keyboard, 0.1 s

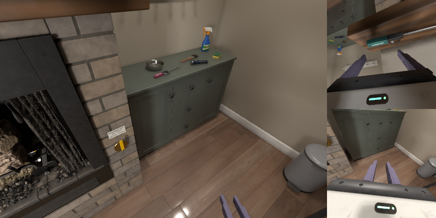R 228 576 192, 8 50 86, 100 0 -9, 34. L -152 -62 503, -28 62 74, -94 0 -35, 119. Base. Head 6 40. Camera 1367, 0 64 77, 100 0 0

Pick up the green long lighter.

L> a2 f10
